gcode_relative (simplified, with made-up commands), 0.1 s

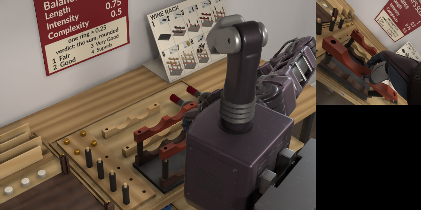R 364 -327 180, -2 -1 -100, 98 -20 -1, 17, tips 13 25 105, 19 54 105, 6 54 105, -8 36 47, -18 35 43. Base. Camera -299 670 1209, 50 -62 -61, -78 -62 -1

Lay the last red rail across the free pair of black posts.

G91 G1 X0.2 Y0.1 Z-1.6 A0.0 B0.0 C0.0 S1.8
